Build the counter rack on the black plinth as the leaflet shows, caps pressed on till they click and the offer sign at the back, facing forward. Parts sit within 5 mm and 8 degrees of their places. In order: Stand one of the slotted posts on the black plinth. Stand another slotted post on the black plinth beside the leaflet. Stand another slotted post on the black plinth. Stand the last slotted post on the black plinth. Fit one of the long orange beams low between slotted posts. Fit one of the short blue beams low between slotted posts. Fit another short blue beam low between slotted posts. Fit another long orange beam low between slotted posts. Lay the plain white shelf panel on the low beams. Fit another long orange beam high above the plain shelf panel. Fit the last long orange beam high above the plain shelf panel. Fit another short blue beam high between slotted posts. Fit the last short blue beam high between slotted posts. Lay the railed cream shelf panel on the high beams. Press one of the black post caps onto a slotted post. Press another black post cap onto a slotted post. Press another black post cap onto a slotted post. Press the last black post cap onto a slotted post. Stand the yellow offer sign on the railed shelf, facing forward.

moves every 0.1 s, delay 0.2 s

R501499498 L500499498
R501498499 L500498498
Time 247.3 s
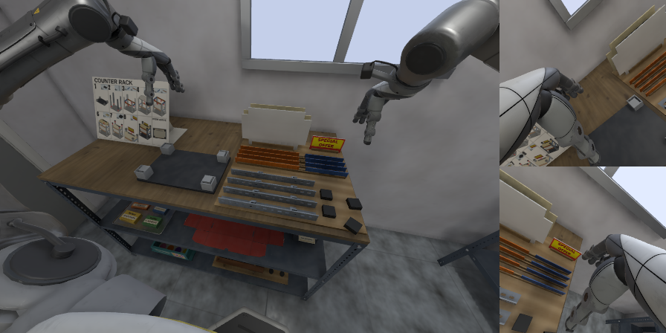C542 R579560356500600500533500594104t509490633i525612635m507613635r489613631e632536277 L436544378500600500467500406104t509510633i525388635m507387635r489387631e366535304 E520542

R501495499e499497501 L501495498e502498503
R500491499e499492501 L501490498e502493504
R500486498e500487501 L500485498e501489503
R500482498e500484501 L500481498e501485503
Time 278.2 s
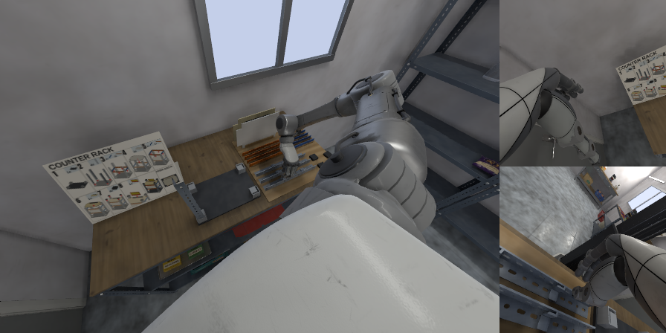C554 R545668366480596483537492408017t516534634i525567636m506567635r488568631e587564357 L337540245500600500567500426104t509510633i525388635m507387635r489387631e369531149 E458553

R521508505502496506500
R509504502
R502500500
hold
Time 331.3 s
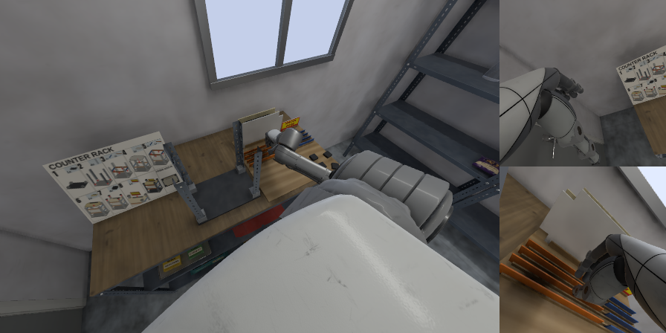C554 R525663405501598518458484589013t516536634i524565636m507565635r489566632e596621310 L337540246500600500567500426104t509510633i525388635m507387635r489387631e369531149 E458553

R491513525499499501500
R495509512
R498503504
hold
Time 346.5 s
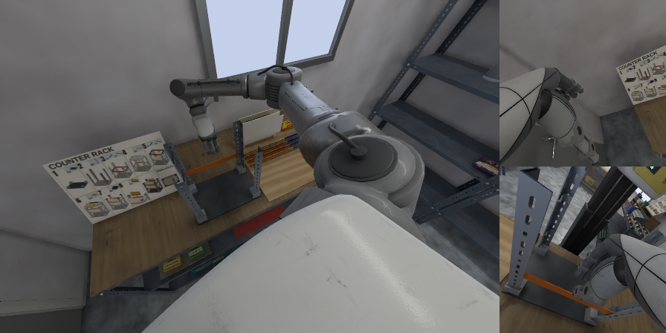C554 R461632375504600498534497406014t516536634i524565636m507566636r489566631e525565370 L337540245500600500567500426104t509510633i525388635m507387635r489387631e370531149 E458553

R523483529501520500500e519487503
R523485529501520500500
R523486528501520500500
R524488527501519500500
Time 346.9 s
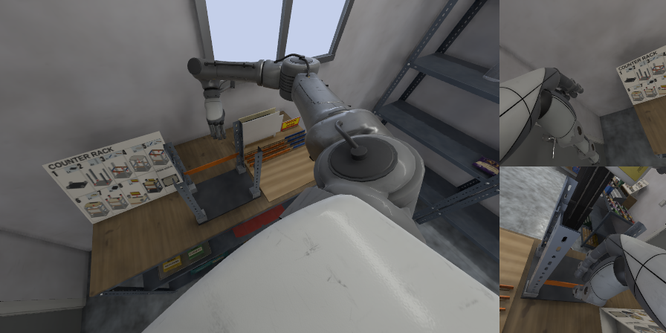C554 R470624388504600498506498400013t516536634i524565636m507565636r489566631e535559372 L337539245500600500567500426104t509510633i525388635m507387635r489387631e369531149 E458553

R524489526502519500500
R524490525502520500500
R524490524502520501500
R525492524501519501500e517492498
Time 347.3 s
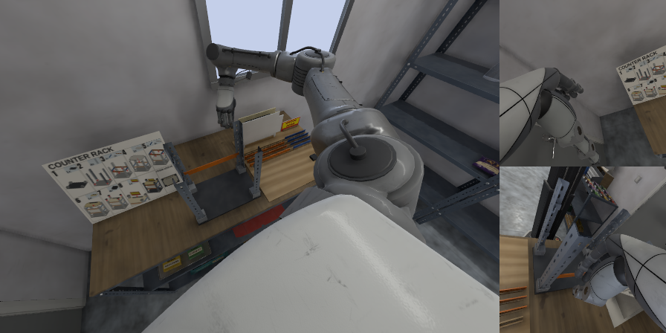C554 R479619399504600499478500402013t516536634i524565636m507565636r489566631e544555372 L337539245500600500567500426104t509510633i525388635m507387635r489387631e369531149 E458553

R525493523501519501500e516493498
R525494522501519501500e517494497
R525495521501520501500e517495497
R525495521502520500500
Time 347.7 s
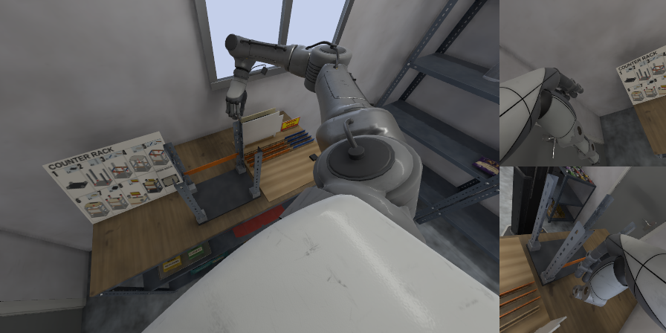C554 R489617409503600500452501412013t516536634i524565636m507565636r489566631e553552371 L337540245500600500567500426104t509510633i525388635m507387635r489387631e369531148 E458553

R526497520502520500500
R527498520501519501500
R527499519501519501500
R527500518501519501500
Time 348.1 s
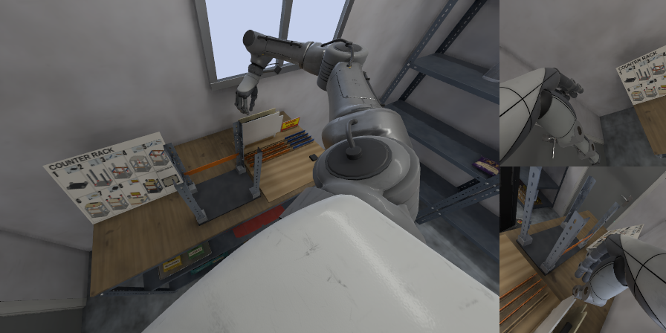C554 R499616418502600500429502429013t516536634i524565636m507565636r489566631e561551369 L337540245500600500567500426104t509510633i525388635m507387635r489387631e369531148 E458553

R527500517501520501500
R528502517501520501500
R529504516502520501500
R529505515502519501500e515496494
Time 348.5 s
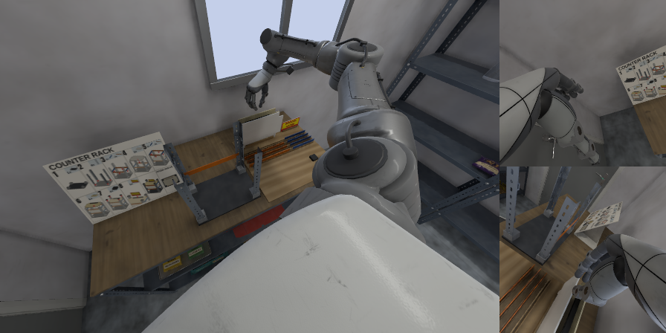C554 R509616426501600500413501452013t516536634i524565636m507565636r489566631e569550367 L337540245500600500567500426104t509510633i525388635m507387635r489387631e369531148 E458553

R528505513501519501500e514494494
R529506513501520501500
R530508513501520501500
R530510512501519501500
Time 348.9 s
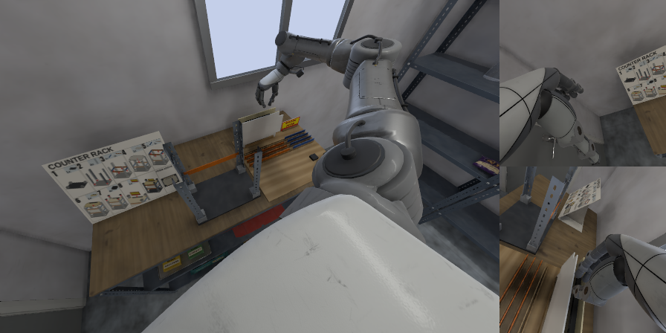C554 R519618432500600501403501474013t516536634i524565636m507565636r489566631e576547364 L337539245500600500567500426104t509510633i525388635m507387635r489387631e369531149 E458553

R530511511501519501500
R530513509501520501500
R530514508501520501500
R530516507500520500500
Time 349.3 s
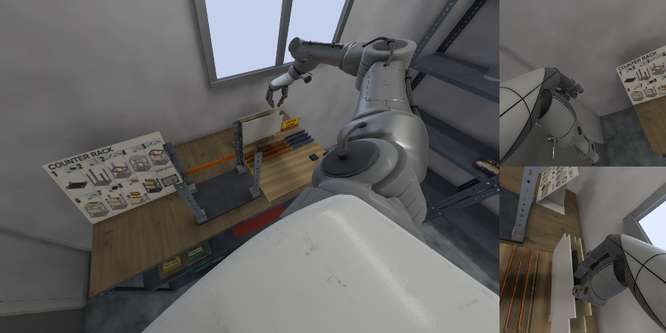C554 R533623439500600502400499506013t516536634i524565636m507565636r489566631e583547361 L337539245500600500567500426104t509510633i525388635m507387635r489387631e369531149 E458553

R530517507500519500500
R529520506501519501500
R530522505501520501500
R530524503501520500500
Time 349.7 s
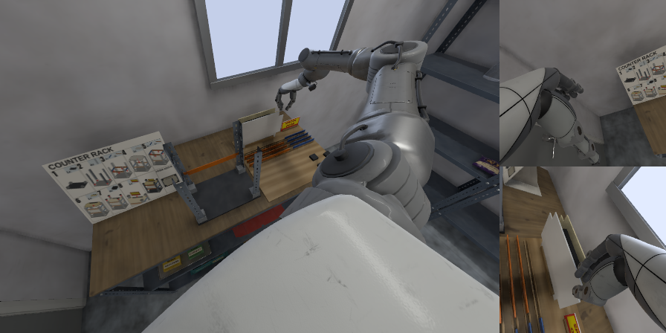C554 R545630443499600502406499533013t516536634i524565636m507565636r489566631e588547358 L337540245500600500567500426104t509510633i525388635m507387635r489387631e369531149 E458553

R529525502500520500500e504503498
R528528502500519501500
R527531502501519500500
R526536501500520500500
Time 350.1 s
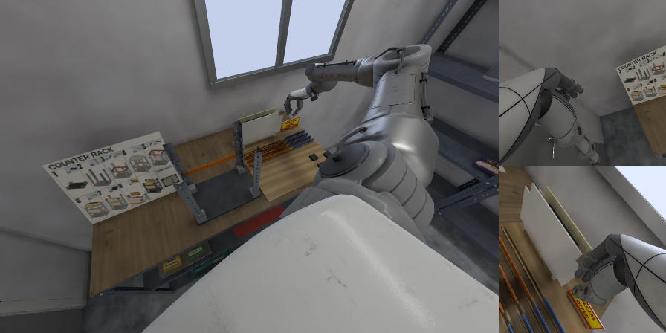C554 R557641445499600502419498559013t516536634i524565636m507565636r489566631e591549356 L337540245500600500567500426104t509510633i525388635m507387635r489387631e369531149 E458553

R524538501500520500500
R520542501500519500500
R515542502500517500500
R508536504500514500500e481523509
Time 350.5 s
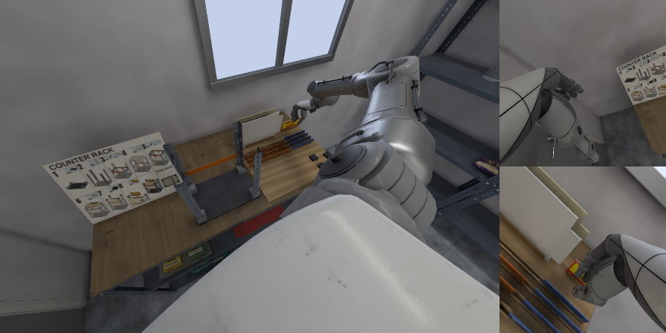C554 R567656446498600502438498579013t516536634i524565636m507565636r489566631e591555356 L337540245500600500567500426104t509510633i525388635m507387635r489387631e369531149 E458553

R502528505501510499500
R499515503501505499500
hold
hold
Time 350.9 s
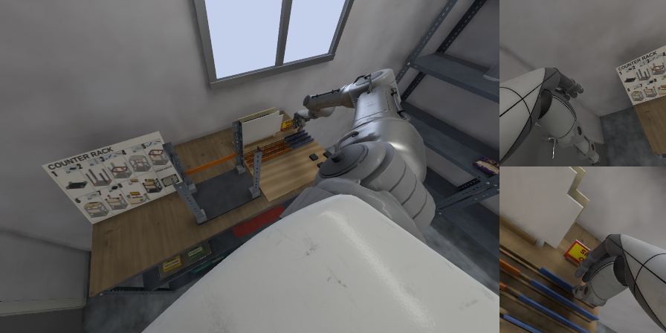C554 R570668448498600501453498588013t516536634i524565636m507565636r489566631e586563358 L337539245500600500567500426104t509510633i525388635m507387635r489387631e368531149 E458553

R500498499
hold
hold
hold
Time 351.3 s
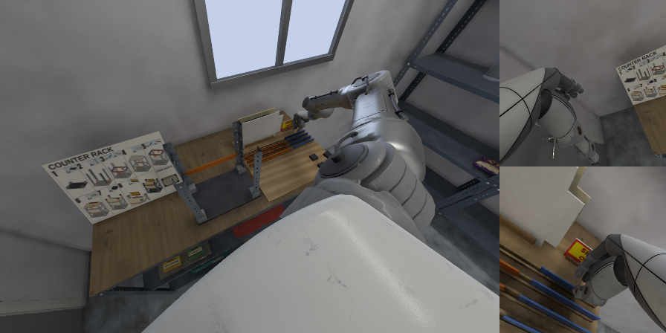C554 R570670448499600502454498589013t516536634i524565636m507565636r489566631e585564359 L337539245500600500567500426104t509510633i525388635m507387635r489387631e369531149 E458553

hold
R500498498
R500498497
hold
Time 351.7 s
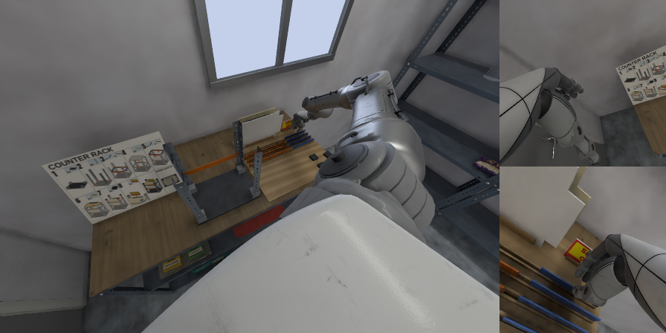C554 R570670448499600502454498589013t516536634i524565636m507565636r489566631e585565358 L337540245500600500567500426104t509510633i525388635m507387635r489387631e369531149 E458553

hold
hold
R497506501501501500500
R495514503502501500500
R496521503
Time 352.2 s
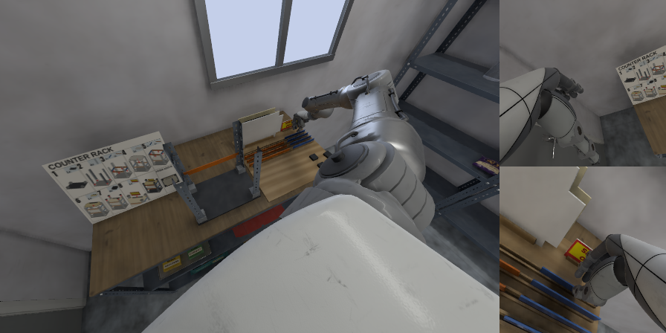C554 R570670448499600502454498589013t516536634i524565636m507565636r489566631e585564359 L337540245500600500567500426104t509510633i525388635m507387635r489387631e369531149 E458553

R498522503
R499519501
R500515499
R501508498
